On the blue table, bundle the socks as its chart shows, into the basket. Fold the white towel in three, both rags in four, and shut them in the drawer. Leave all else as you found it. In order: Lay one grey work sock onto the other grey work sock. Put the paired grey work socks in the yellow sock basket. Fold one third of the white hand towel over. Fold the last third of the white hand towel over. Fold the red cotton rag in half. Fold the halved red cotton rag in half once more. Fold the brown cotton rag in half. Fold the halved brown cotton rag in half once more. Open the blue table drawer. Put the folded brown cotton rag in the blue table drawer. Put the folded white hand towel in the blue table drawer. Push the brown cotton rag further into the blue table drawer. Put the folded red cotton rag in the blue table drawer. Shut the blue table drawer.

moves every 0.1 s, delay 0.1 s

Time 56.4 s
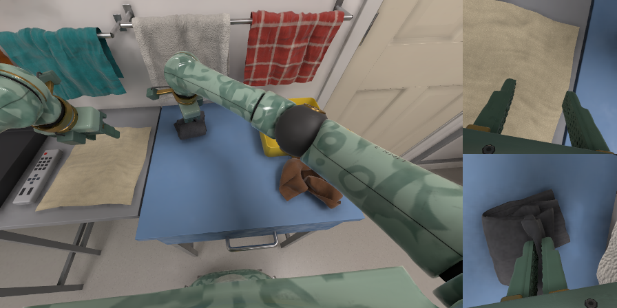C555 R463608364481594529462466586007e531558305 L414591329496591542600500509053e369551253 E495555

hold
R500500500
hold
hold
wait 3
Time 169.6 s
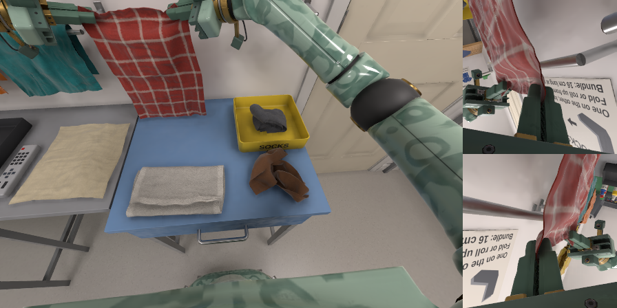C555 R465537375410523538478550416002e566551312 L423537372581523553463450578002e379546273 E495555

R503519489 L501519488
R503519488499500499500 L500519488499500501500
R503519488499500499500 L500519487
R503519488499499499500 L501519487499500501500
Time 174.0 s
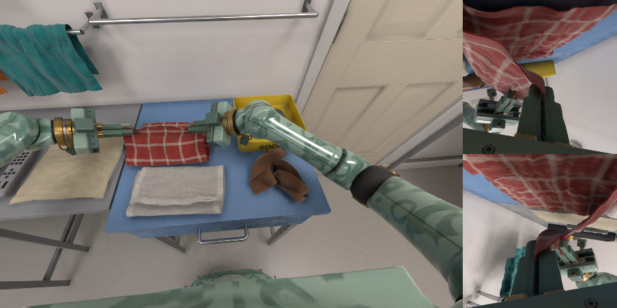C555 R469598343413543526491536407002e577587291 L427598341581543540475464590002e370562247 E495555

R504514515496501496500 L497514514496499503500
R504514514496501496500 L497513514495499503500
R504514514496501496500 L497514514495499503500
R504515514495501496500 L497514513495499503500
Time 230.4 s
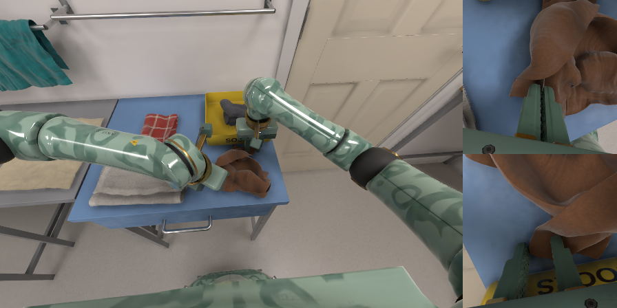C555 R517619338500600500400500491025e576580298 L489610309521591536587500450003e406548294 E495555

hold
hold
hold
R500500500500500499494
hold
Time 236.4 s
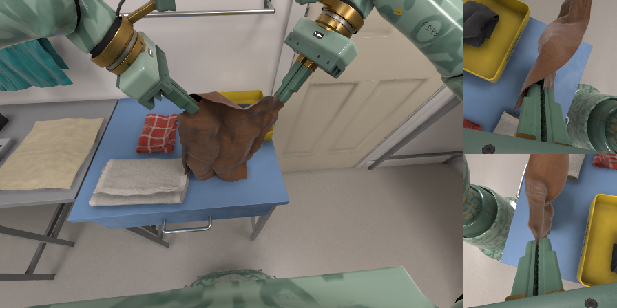C555 R525557327449582473453499588002e605540300 L481557318551585515528500404003e388525283 E495555

R502472496498512505500 L499472500500506498500
R501471495498512505500 L498471500500506498500
R501470496498512505500 L498470500500506499500
R502470495498512505500 L499470500501506499500
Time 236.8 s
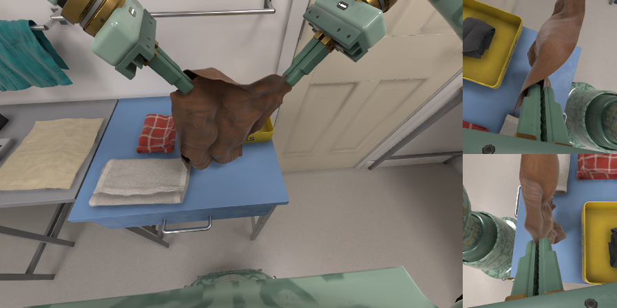C555 R526545325439577481469499595002e610536296 L481545319554583511520500402003e389521283 E495555

R502471496499512505500 L500471500501506499500
R501473496499510504500 L500474500500505499500
R501477497499508503500 L500478500500504499500
R501483497499506503500 L499484499500503499500
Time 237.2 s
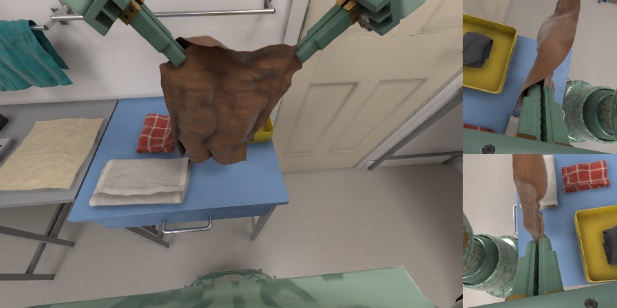C555 R526533324432572490486499599002e613532293 L480533319556583507512500401003e391516283 E495555

R500491498 L500491499
R500497499
hold
hold
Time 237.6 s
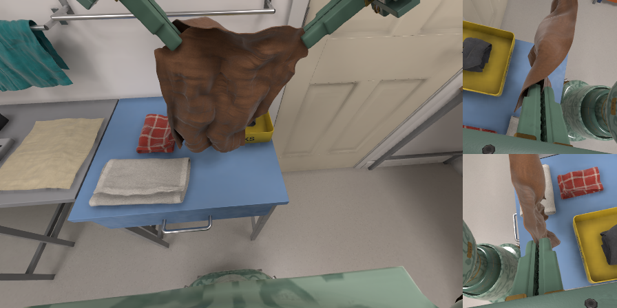C555 R526529323429570494491500600002e614531292 L480529319557582505509500400003e392514284 E495555

hold
hold
hold
hold
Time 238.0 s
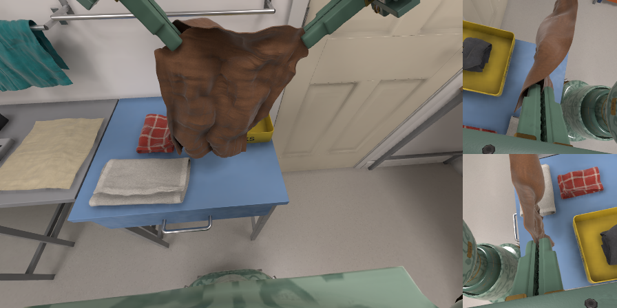C555 R526529323429571493491500600002e614531292 L480529319557582505509500400003e392514284 E495555

hold
hold
R500499499500501500500
hold
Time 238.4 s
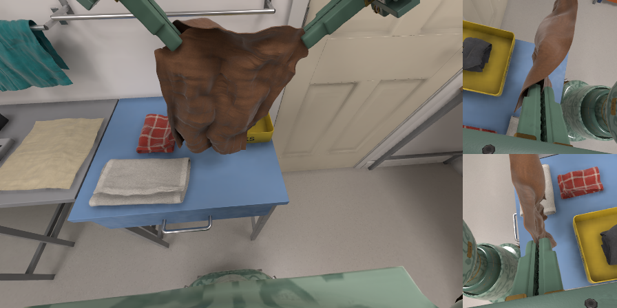C555 R526529323429571493491500600002e614531292 L480529319557582505509500400003e392514284 E495555

hold
hold
hold
hold
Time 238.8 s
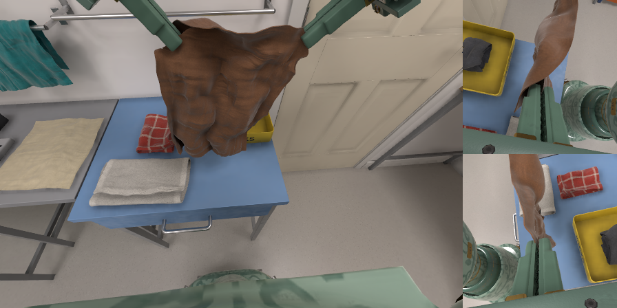C555 R526529323429571494491500600002e614530292 L480529319557582505509500400003e392514284 E495555

hold
hold
hold
hold
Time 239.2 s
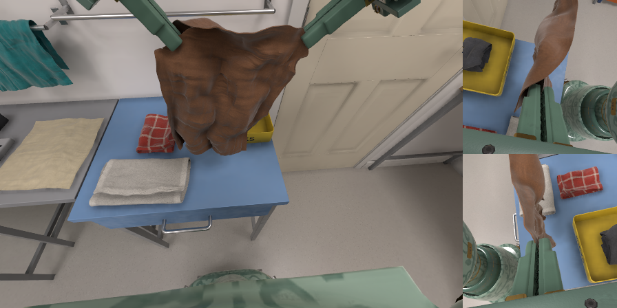C555 R526529323429571494491500600002e614530292 L480529319557582505509500400003e392514284 E495555

hold
hold
hold
hold
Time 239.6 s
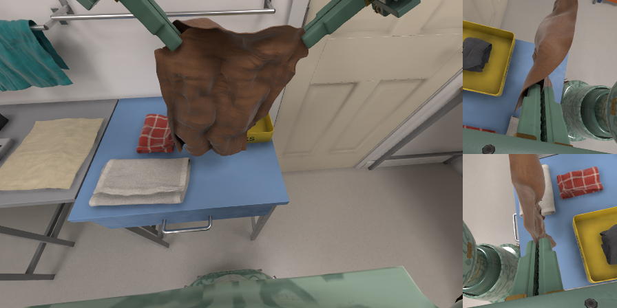C555 R526529323429571494491500600002e614530292 L480529319557582505509500400003e392514284 E495555

hold
hold
hold
hold
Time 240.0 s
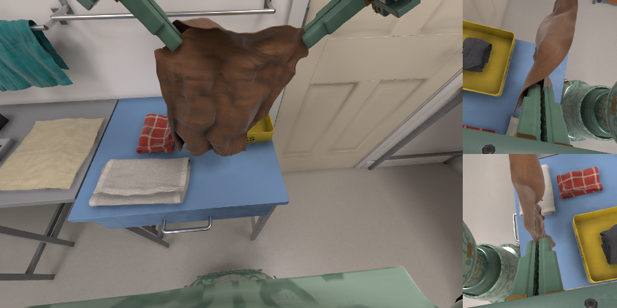C555 R526529323429571494491500600002e614530292 L480529319557582505509500400003e392514284 E495555

hold
hold
R501500500500500498500
R501500500501500496500 L499501500500500501500
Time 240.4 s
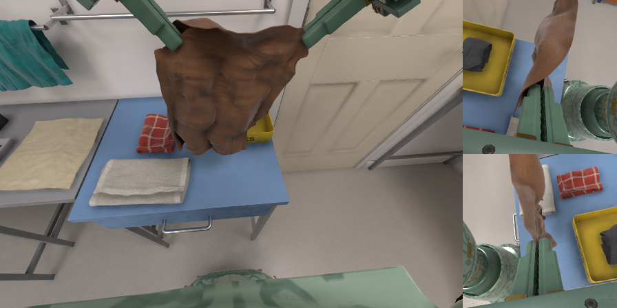C555 R526529323430571494491500600002e614530292 L480529319557582505509500400003e392514284 E495555

R501499500501500494500 L499503500500500503500
R502499500501500493500 L500504500500500504500
R503500501501500492500 L500504500500500505500
R503500501501500492500 L499504501500500505500
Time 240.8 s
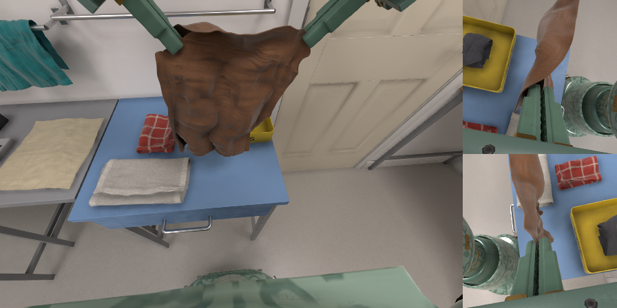C555 R527529323436577495491500600002e613528293 L480530319553584505509500400003e393513284 E495555

R503500501500500491500 L499505501500500505500
R503499500501501491500 L500505500499500505500
R503499500501501491500 L500505500499500504500
R503499500501500491500 L500504500500500504500
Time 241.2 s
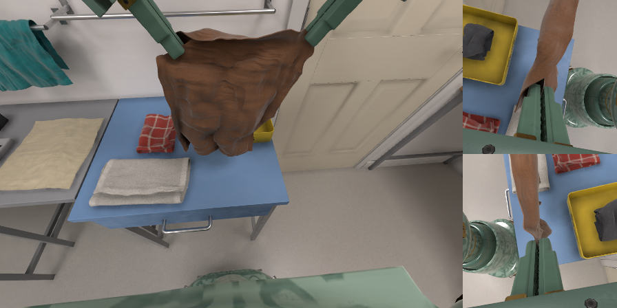C555 R528529324446584496492500600002e610523295 L480532320547588504509500400003e395511285 E495555

R502499501501500491500 L499504500500500504500
R502500501501500492500 L499504500500501504500
R503499500501500494500 L500503500500501504500
R502499500500500496500 L500502500500500503500
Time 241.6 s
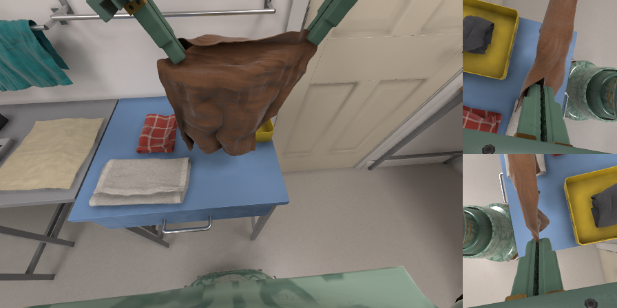C555 R530529325457590496491500600002e607518296 L480534320542591504509500400003e397510286 E495555

R501500500500500497500 L500501500
hold
R500499499
hold
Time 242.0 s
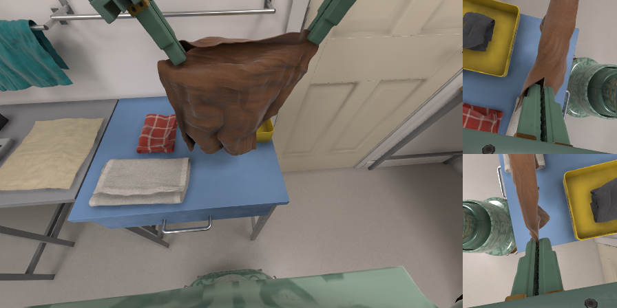C555 R530529325460592496491500600002e606516296 L480535320540591504509500400003e398510286 E495555

hold
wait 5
R502500500 L498499499
R504500500 L496499499
L496500499
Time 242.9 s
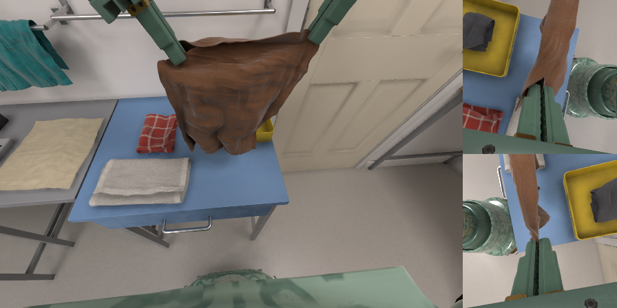C555 R530529325460591496491500600002e606516296 L479535320541591504509500400003e397510286 E495555

R502499499 L498500499
hold
hold
hold
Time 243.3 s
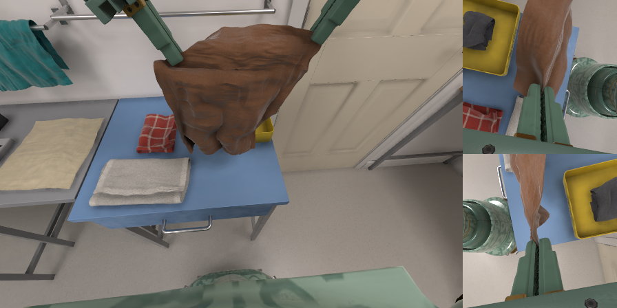C555 R531529325459591496491500600002e607516296 L479535320541591504509500400003e397510286 E495555

R502499500 L497499499
R504499500 L496499499
L496500499
L498500499
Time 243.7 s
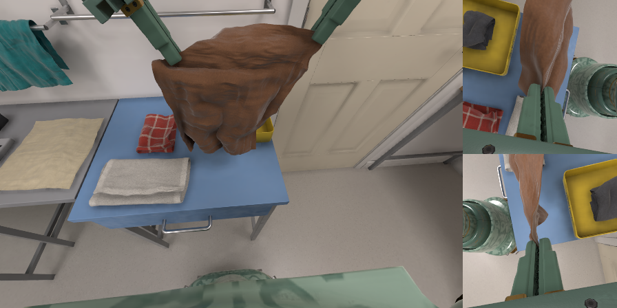C555 R532529325459591496491500600002e607516295 L478535320541591504509500400003e396510285 E495555

hold
hold
hold
hold
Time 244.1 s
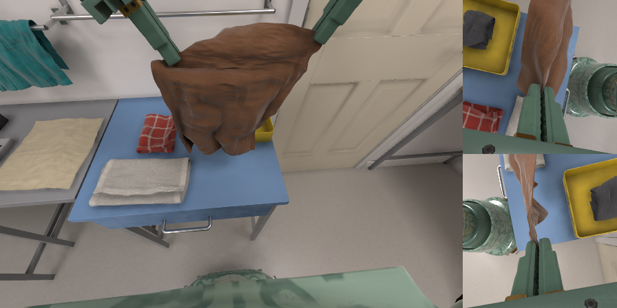C555 R532529325459591496491500600002e607516295 L478535320541591504509500400003e396510285 E495555

hold
hold
hold
hold
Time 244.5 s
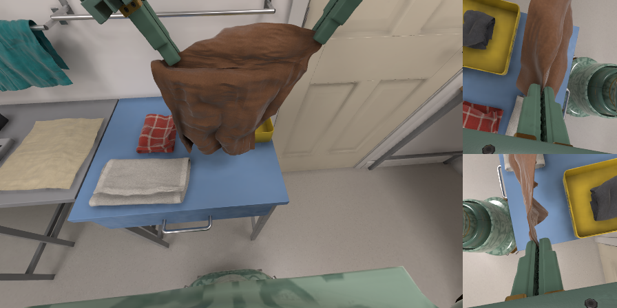C555 R532529325459591496491500600002e607516295 L478535320541591504509500400003e396510285 E495555

hold
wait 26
R501499500 L500501500
R501497500 L500503501500500499500
R500496501 L501506501500500498500
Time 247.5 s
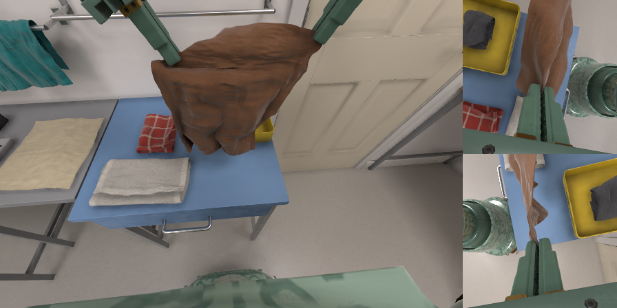C555 R532529325459591496491500600002e607516296 L478535320541591504509500400003e396511285 E495555

R498495502 L502508501500500497500
R498494502 L503509501501501497500
R498494501 L503508502501500497500
R499495500 L502506501500500498500
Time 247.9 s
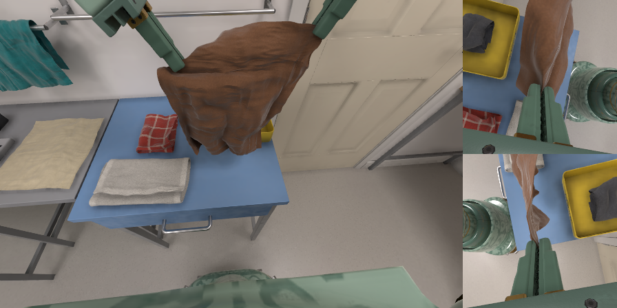C555 R531527326460591496491500600002e606515296 L479538321544590504509500400003e395514286 E495555

R499496500 L501504501
L501502500500500499500
hold
hold
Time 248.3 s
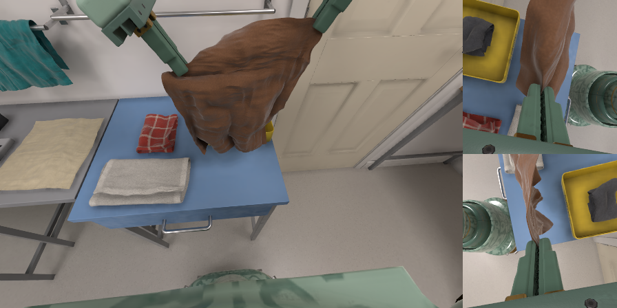C555 R531526326460591496491500600002e605514296 L479540322546588504509500400003e394516286 E495555

hold
hold
hold
hold
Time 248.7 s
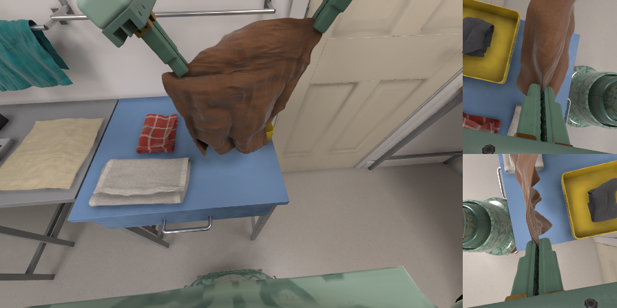C555 R531526326460591496491500600002e605514296 L480540321547588504509500400003e394516286 E495555

R499500505500500501500 L499500505
R499500511 L498500511
R498501517500500502500 L497501517
R498502520500501502500 L497501520
